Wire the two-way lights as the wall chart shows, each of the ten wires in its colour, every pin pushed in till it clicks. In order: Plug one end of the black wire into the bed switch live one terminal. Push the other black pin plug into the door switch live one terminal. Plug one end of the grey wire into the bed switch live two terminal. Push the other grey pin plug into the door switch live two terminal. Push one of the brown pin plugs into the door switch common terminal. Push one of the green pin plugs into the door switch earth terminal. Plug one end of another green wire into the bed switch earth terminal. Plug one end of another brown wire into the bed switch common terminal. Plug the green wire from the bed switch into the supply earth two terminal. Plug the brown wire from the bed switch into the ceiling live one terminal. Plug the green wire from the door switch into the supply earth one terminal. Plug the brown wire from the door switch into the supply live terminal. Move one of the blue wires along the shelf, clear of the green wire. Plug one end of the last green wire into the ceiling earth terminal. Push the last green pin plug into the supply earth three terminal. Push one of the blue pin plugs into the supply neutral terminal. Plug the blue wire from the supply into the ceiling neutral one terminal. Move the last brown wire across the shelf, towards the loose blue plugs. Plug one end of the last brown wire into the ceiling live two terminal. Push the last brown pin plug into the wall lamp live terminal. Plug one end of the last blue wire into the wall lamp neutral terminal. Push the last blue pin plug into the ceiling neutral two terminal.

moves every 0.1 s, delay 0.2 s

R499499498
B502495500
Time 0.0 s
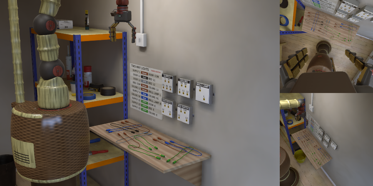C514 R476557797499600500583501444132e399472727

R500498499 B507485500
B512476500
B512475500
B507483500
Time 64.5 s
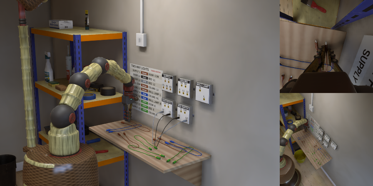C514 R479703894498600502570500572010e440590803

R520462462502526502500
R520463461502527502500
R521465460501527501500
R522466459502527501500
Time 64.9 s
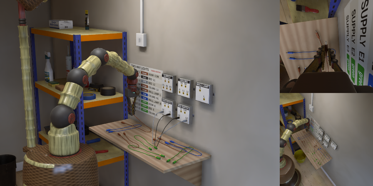C514 R486686880498600506589499546010e441575790

R523469457502527501500
R523472455502527500500
R524475454502527500500
R525476454502527500500
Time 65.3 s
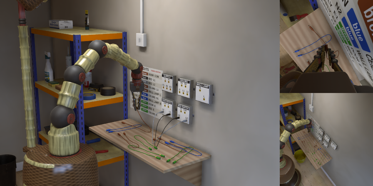C514 R496673863499599511600500507010e441562775

R526476454502527500500
R525477454501527499500
R525477453501527499500
R524478453502527499500
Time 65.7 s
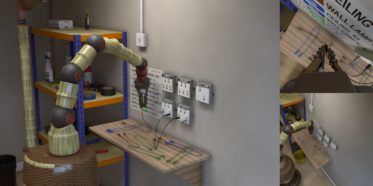C514 R506663844504599514595500468010e439553761

R524479455502526498500
R525483459501525498500
R527497473500520499500
R527512487500513499500
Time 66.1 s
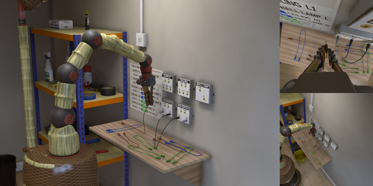C514 R517654825511598514575501433010e436547749

R521519499499507499500
R512514504
R503506503
hold
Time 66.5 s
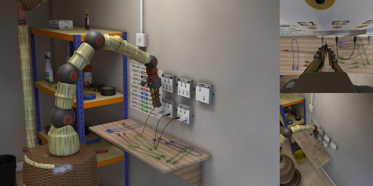C514 R528657818515598511558500419010e441549749

hold
R499498499
hold
hold
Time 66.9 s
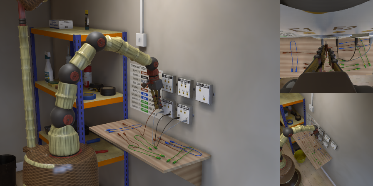C514 R529659819516598511558500419010e442550750

R502499502
R504499503
R504500503
R503499502
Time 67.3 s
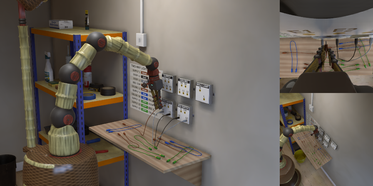C514 R530659819516598511558500419010e443550750

R502498502
R502497502
R501497501
R501496500
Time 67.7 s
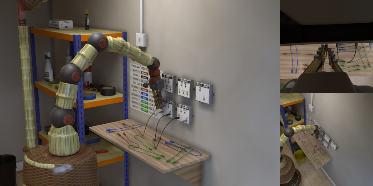C514 R531659820516598511558500419010e444551752

R501495500
R501494500
R501493500501500499500
R501491500
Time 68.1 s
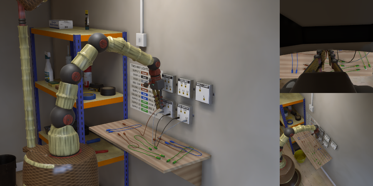C514 R532659821515598510558500419010e445552752

R501490500
hold
R502494501
R502497501
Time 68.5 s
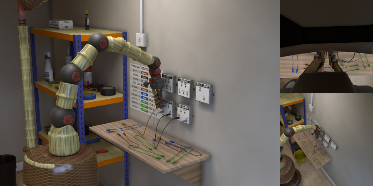C514 R532658821514598510558500419011e444551752

R504497502
R505498503
R507498504
R506497504
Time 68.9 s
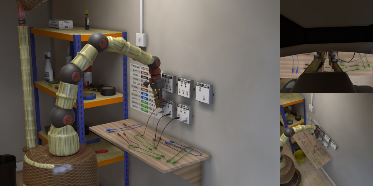C514 R532658821515598511558500419011e445552752

R507497504
R509497505
R510498506
R511498507
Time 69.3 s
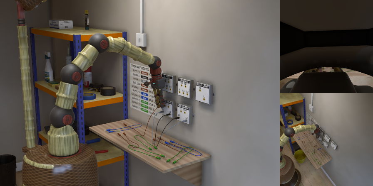C514 R533658822514598510558500419011e446553753

hold
R508497505
R503498501
R500498499
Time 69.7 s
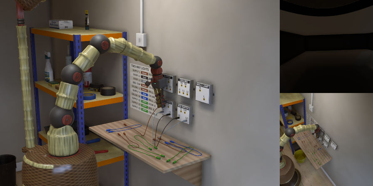C514 R534658822514599509558500419011e448554755

R499498499
R499498499
hold
hold
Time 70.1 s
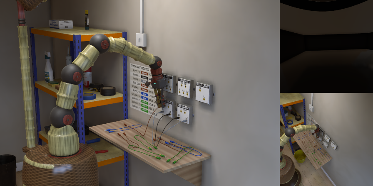C514 R534658822515598510558500419011e446553753

hold
R500499500501500499510
R500499500501500499508
hold
hold
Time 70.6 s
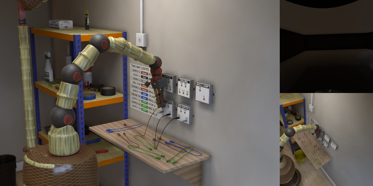C514 R534658822515598511558500419011e446552753

hold
hold
R498499499
R497498498
